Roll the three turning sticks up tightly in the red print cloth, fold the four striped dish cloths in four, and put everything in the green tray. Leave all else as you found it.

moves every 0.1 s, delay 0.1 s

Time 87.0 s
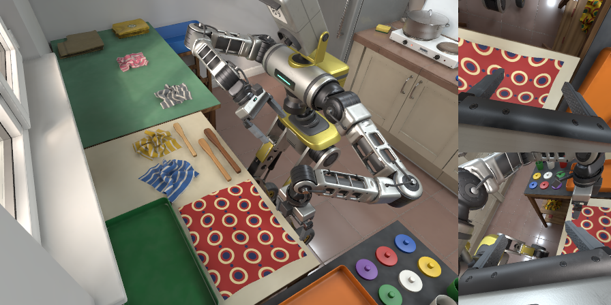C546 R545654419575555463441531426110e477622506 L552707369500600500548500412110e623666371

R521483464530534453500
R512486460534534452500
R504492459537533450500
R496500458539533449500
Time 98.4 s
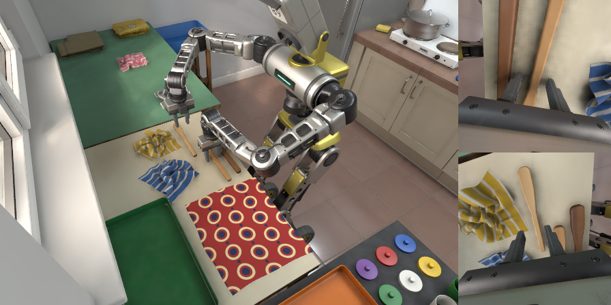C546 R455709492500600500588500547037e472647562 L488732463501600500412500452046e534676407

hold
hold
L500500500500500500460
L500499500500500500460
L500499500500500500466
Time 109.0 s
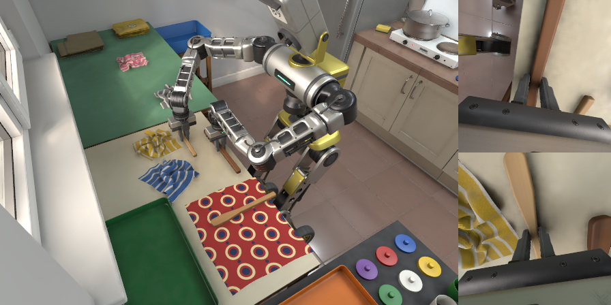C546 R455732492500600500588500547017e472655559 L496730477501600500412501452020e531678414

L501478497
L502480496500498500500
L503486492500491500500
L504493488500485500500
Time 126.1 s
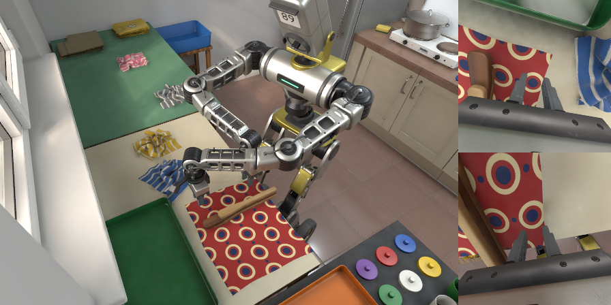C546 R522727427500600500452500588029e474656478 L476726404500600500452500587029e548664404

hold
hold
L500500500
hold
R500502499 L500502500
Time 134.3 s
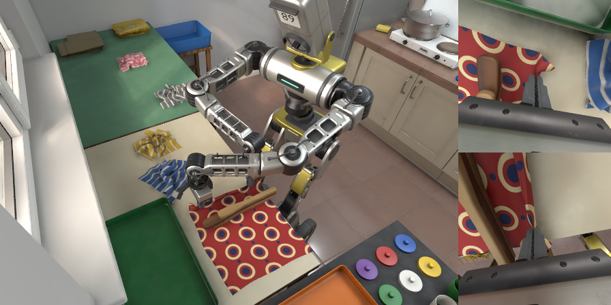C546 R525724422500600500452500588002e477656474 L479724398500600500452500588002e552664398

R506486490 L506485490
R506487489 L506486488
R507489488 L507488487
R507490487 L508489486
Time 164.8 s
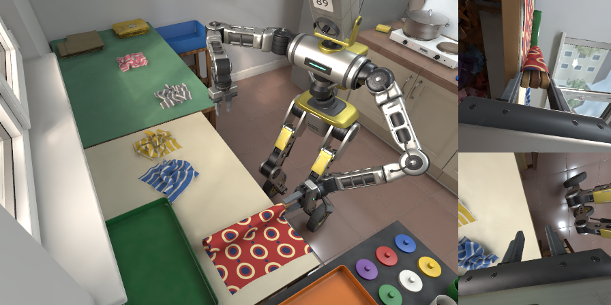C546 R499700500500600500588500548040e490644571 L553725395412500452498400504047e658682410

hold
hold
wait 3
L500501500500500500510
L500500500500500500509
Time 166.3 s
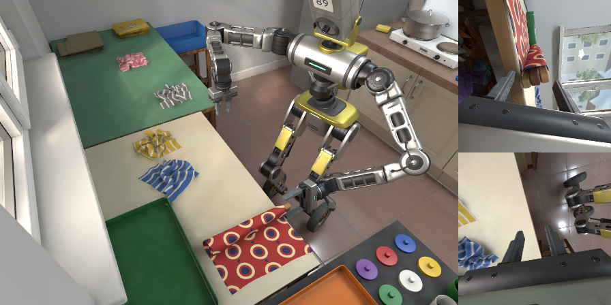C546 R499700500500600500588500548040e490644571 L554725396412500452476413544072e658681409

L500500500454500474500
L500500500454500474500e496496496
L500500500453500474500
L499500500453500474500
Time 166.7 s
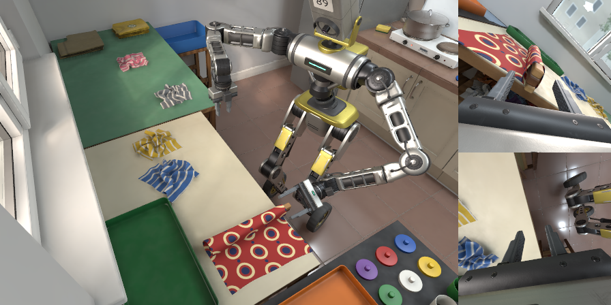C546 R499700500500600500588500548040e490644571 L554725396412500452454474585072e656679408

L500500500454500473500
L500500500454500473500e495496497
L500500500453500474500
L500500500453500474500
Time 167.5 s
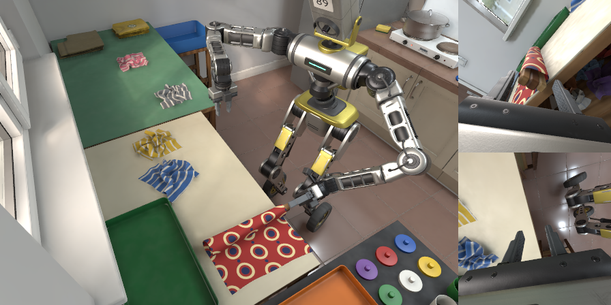C546 R499700500500600500588500548040e490644571 L554725396412500452487597523072e653677406

L496500498484500491500
L496500498496500498500
hold
hold
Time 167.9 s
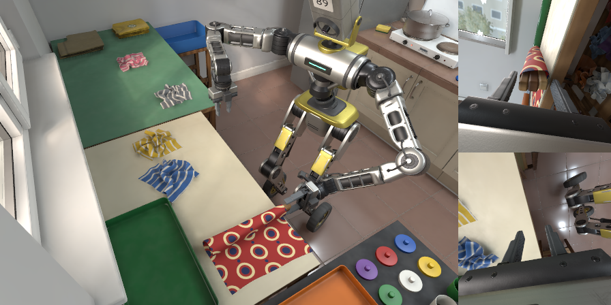C546 R499700500500600500588500548040e490644571 L553725395412500452500600499064e652677406

L500500500501500500492
L501500500
L501499499500500500500
hold
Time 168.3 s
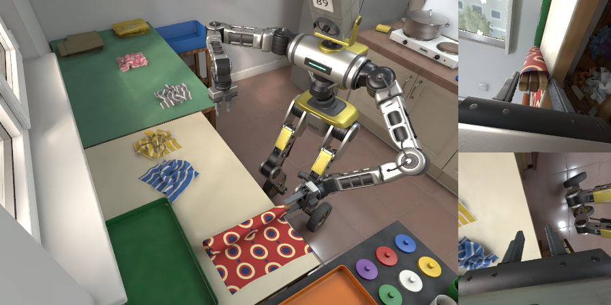C546 R499700500500600500588500548040e490644571 L553725395412500452500600500056e652676406

hold
L500500500500500500460
L500500500500500500460
L500500500500500500460
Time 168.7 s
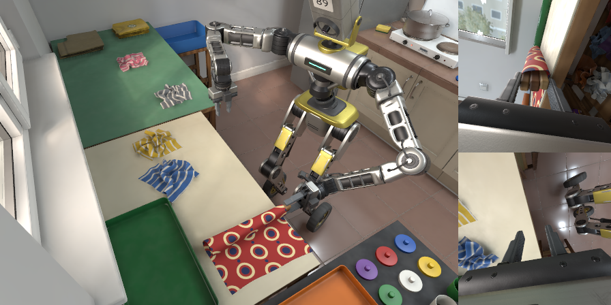C546 R499700500500600500588500548040e490644571 L553725395412500452500600500048e652676406

L500500500500500500460
L500500500500500500460
hold
hold
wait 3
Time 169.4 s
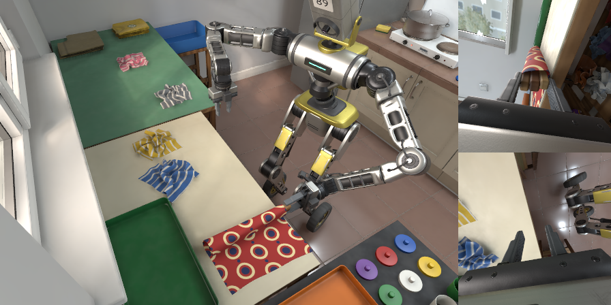C546 R499700500500600500588500548040e490644571 L553725395412500452500600500048e652676406

hold
hold
hold
hold
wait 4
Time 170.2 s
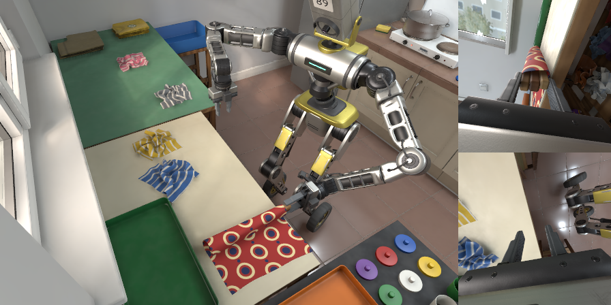C546 R499700500500600500588500548040e490644571 L553725395412500452500600500048e652676406

hold
hold
hold
hold
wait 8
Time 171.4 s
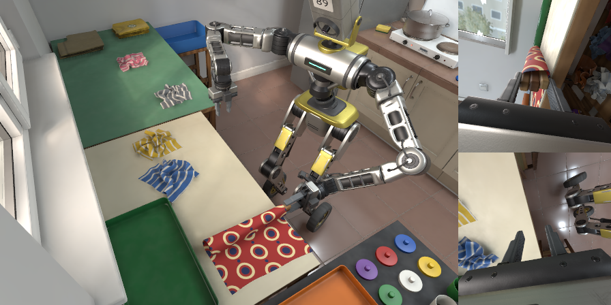C546 R499700500500600500588500548040e490644571 L553725395412500452500600500048e652676406

hold
hold
hold
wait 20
L501499499507500504500
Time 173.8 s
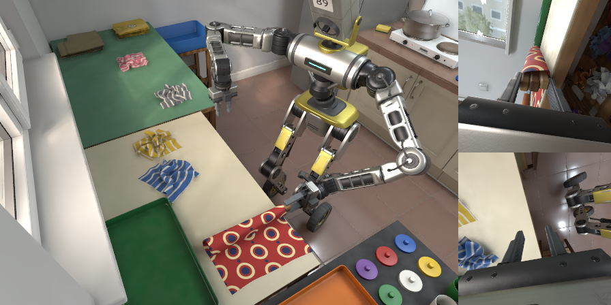C546 R499700500500600500588500548040e490644571 L553725395412500452500600500048e652676406

L501498498514500508500
L501498498516500510500e501498499
L501498498516500510500
L501499498517500510500
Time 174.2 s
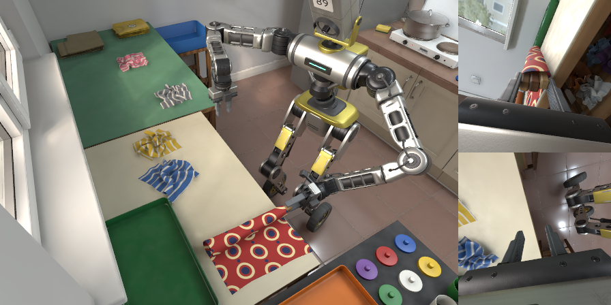C546 R499700500500600500588500548040e490644571 L554725394412500452490598519047e653676406

L502499498517500510500
L502499498516500510500
L501499497516500509500
L501500497516500509500
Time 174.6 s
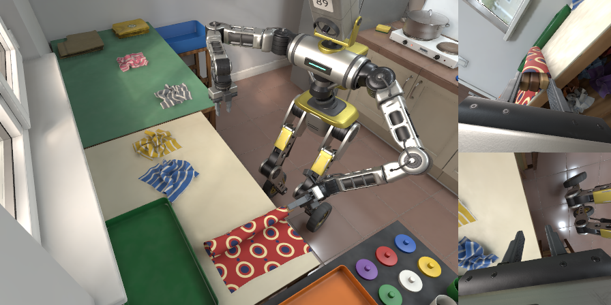C546 R499700500500600500588500548040e490644571 L554724393412500452477587543047e655676406

L501500498516500510500
L501501498516500510500
L501501498517500510500
L502501498517500510500
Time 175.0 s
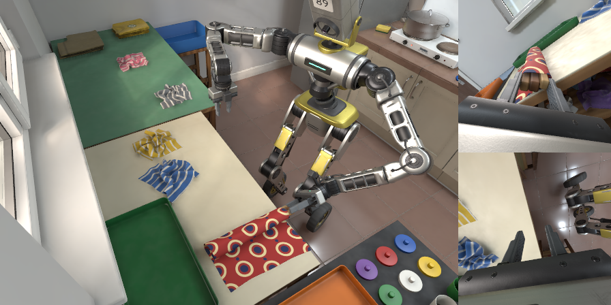C546 R499700500500600500588500548040e490644571 L555725392413500452466570562047e656677407

L501501498516500510500
L501501498516500510500e499499499
L501501498516501510500
L501502498516501510500
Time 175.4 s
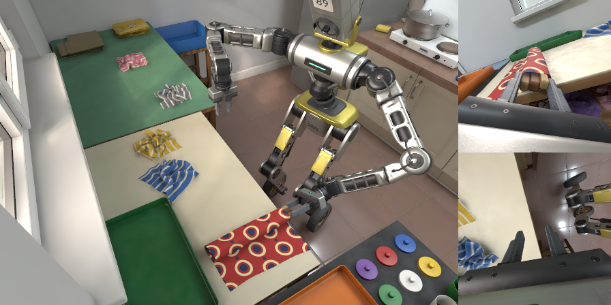C546 R499700500500600500588500548040e490644571 L555725391413500452457547577047e656677407

L501503498516500509500
L501503499517500509500
L501502499517500509500
L501501499517500509500
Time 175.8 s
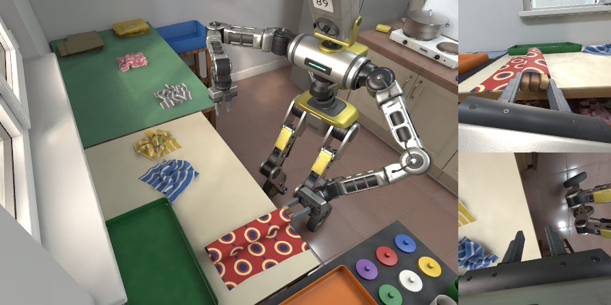C546 R499700500500600500588500548040e490644571 L556726390412499452453521586047e656678407

L501500499517501509500
L501499498517501509500
L501497498517500509500
L501497498517500509500
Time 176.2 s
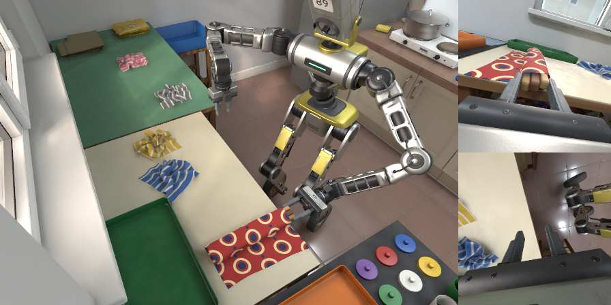C546 R499700500500600500588500548040e490644571 L556726389412500452452492587047e658678408

L501497498515500509500
L501498499509500505500
L500499500504500502500
hold
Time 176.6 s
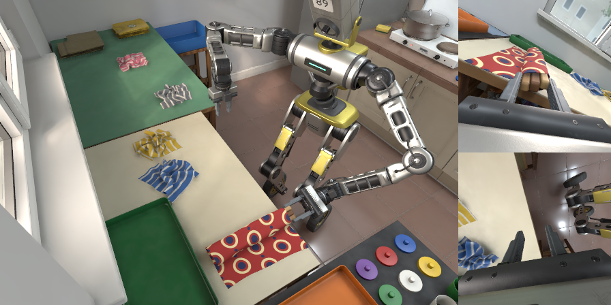C546 R499700500500600500588500548040e490644571 L557725389413500451453472584047e659678408

hold
hold
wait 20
L501499499507501504500e499497498
L501498498514501508500
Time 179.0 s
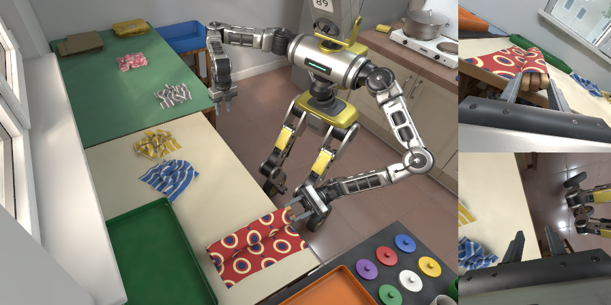C546 R499700500500600500588500548040e490644571 L556725389413500451454471584047e658677408

L501498498516500509500
L501498498517500509500
L501498498517500509500
L501499498517501509500
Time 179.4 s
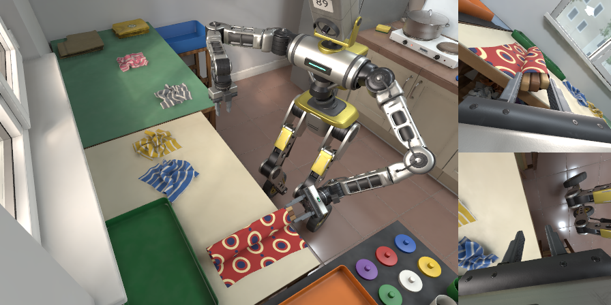C546 R499700500500600500588500548040e490644571 L557724388412500452460445573047e659677408

L502499497517500509500
L502500497517500509500
L502500497517500509500
L502500498517500509500
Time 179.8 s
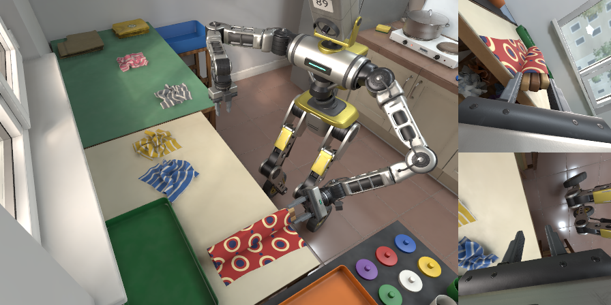C546 R499700500500600500588500548040e490644571 L558724387412500452469424557047e660677408

L501500498517501509500
L501501498516501510500e499498499
L501501497516500510500
L501501498517500509500
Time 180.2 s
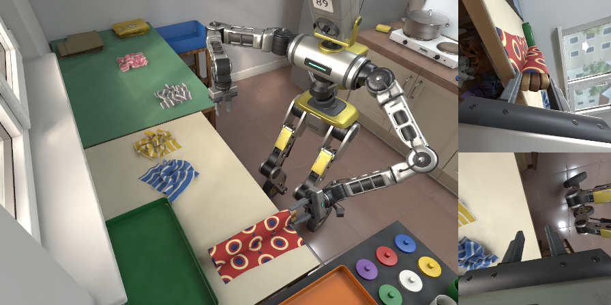C546 R499700500500600500588500548040e490644571 L558724386412500452481409536047e661676408

L501501498517500509500
L501501498516500510500
L501502498516500510500
L501502498515500509500
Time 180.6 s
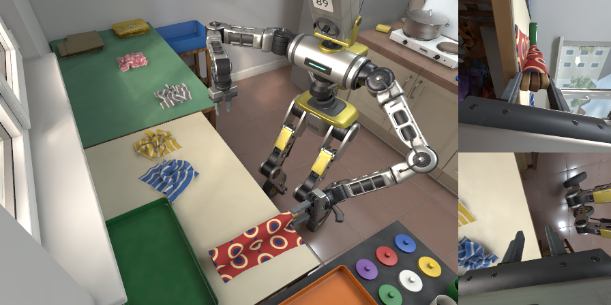C546 R499700500500600500588500548040e490644571 L559725385412500452493401512047e661677408

L501501499510500506500
hold
hold
hold
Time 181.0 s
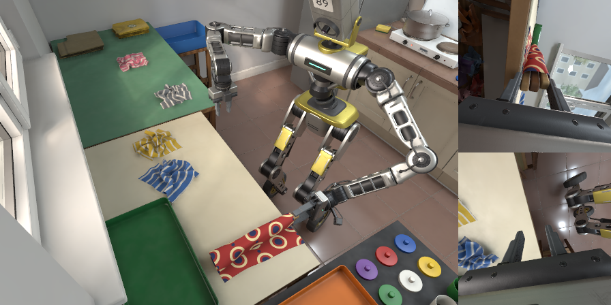C546 R499700500500600500588500548040e490644571 L559725384413500451500400500047e661677409

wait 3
L500499500500501500510
L500499500500501500509
hold
hold
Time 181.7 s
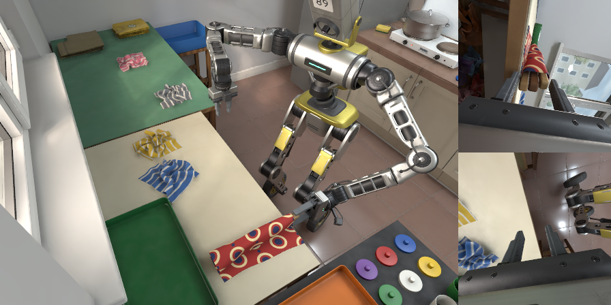C546 R499700500500600500588500548040e490644571 L559725384412500452500400500056e661677409

L501501500500500500516
L503500501
L503500502490500494500
L502500501471500484500
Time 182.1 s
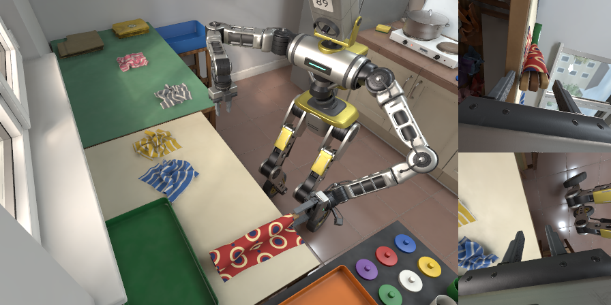C546 R499700500500600500588500548040e490644571 L560725384412500452499400501072e662677409

L500500500458500477500e497497498
L500500500454500474500
L500500500454500474500
L500501500454500474500
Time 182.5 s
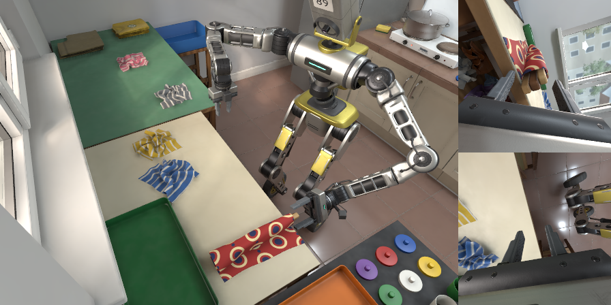C546 R499700500500600500588500548040e490644571 L560725385412500452469424557072e661676408

L500500500453500474500e497497497
L500500500453500474500
L500499500454499474500
L500500500454499474500
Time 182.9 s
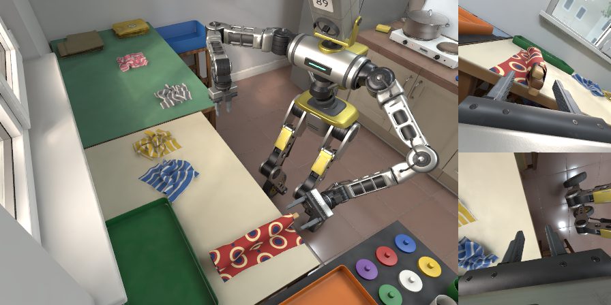C546 R499700500500600500588500548040e490644571 L560725385412500452452492588072e660675407

L500500501453500474500
L500501500453500473500e496496497
L500500500454500473500
L499499500454500474500
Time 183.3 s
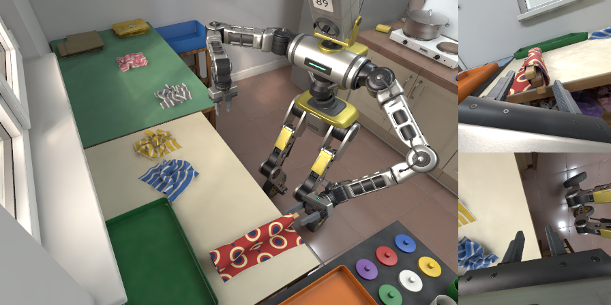C546 R499700500500600500588500548040e490644571 L560725385412500452463565567072e659674406

L500500500454500474500
L500500500453500474500
L499500499463500479492
L497500499482500490500
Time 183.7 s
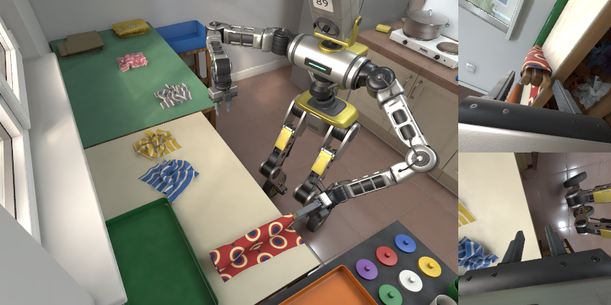C546 R499700500500600500588500548040e490644571 L560725385412500452495600508072e659674406

L497500498
L498500499500500500500
hold
hold
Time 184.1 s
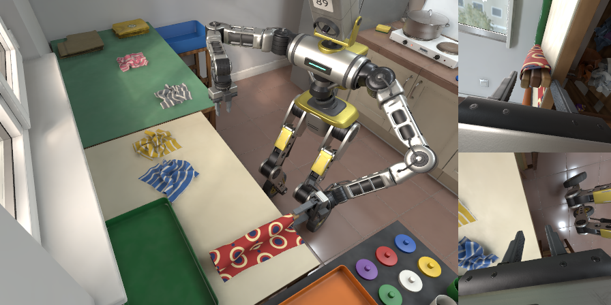C546 R499700500500600500588500548040e490644571 L559725384412500452500600500064e658674406

hold
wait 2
L500500501500500500492
L499500501500500500460
L499500501500500500460
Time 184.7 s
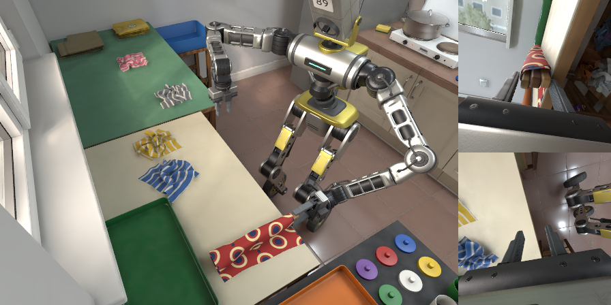C546 R499700500500600500588500548040e490644571 L559725384412500452500600500047e658674406

L500500501500500500460
L500500501500500500460
L500500500500500500460
hold
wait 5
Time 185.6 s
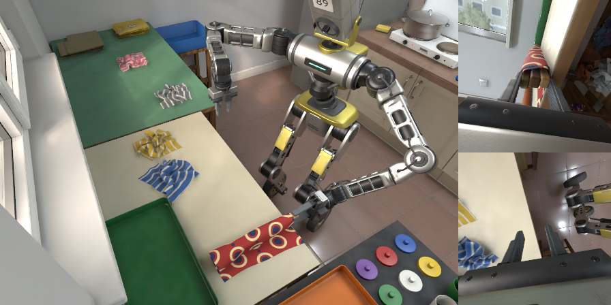C546 R499700500500600500588500548040e490644571 L559725385413500452500600500047e658674406

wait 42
L500499500507500504500e498497498
L500499500514500508500
L499498500516501510500
L500499501516501510500
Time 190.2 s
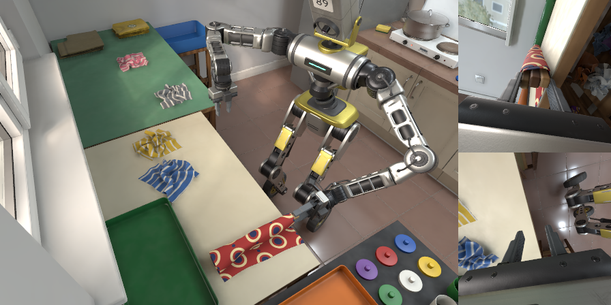C546 R499700500500600500588500548040e490644571 L559725384413500451493599513047e658674406

L500499500517500509500
L500499500517500510500
L500500500517500510500
L500500500516500509500
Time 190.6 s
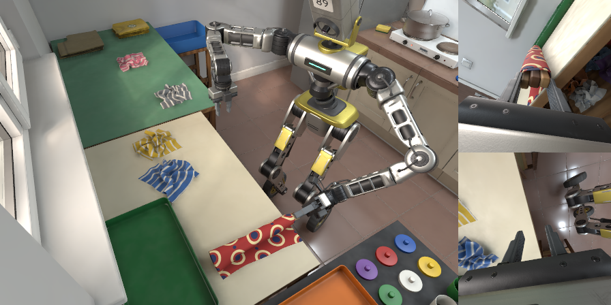C546 R499700500500600500588500548040e490644571 L559725384412500452479591537047e658674406

L500500501516501509500
L500501500516501510500
L500501500517500510500
L500501500517500509500
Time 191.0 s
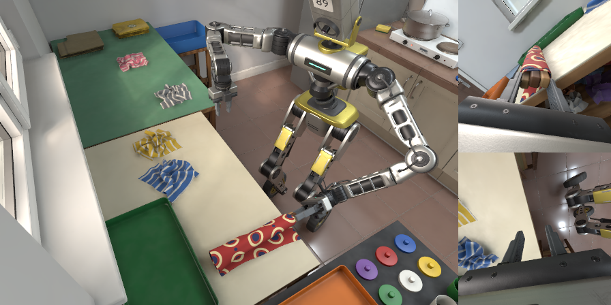C546 R499700500500600500588500548040e490644571 L559725384412500452468575558047e659675407

L500501500516500509500
L500502500516500509500
L499502501517500510500e498499499
L500502501517501510500
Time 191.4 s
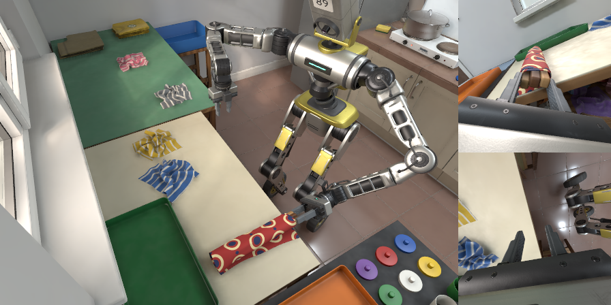C546 R499700500500600500588500548040e490644571 L559726384413500451459554574047e659676407

L500501500516501510500
L500501500516500509500
L500501500516500509500
L500500500516500510500
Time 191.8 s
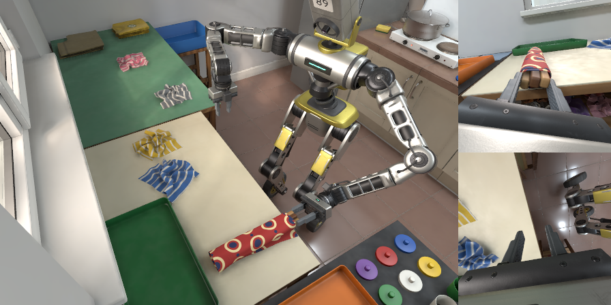C546 R499700500500600500588500548040e490644571 L559726385412501452454528584047e659676407

L500500500516500510500
L500500500515500510500
L500499500509500507500
L500499500503500503500
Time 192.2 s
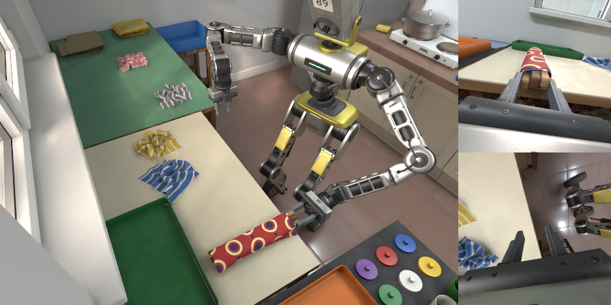C546 R499700500500600500588500548040e490644571 L559727385412500452452501588047e659677408

hold
hold
hold
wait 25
R500500498500504501503 L499498500507500504500
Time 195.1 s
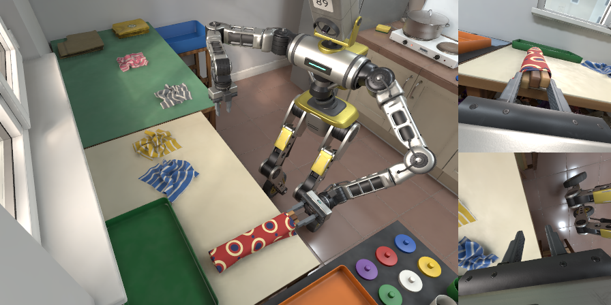C546 R499700500500600500588500548040e490644571 L559727385412500452452500588047e659677408

R500500496499508501504 L499497501513500508500
R500501493499510501500 L499496502516500510500
R500502490499510501500 L499495503516500510500
R499502488499509501500 L499494503516500510500
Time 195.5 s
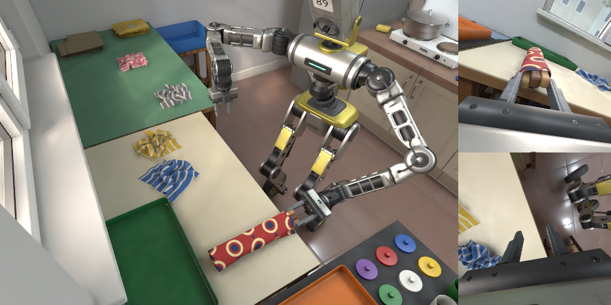C546 R499700497498600499593502536044e490644569 L558725385412501452453475585047e660677408

R499501487499509501505 L498494504516500510500e500497499
R499501486499510502500 L497494505516500510500
R499501486499510502500 L497494505516500511500
R499502487498509501500 L497496505516500511500
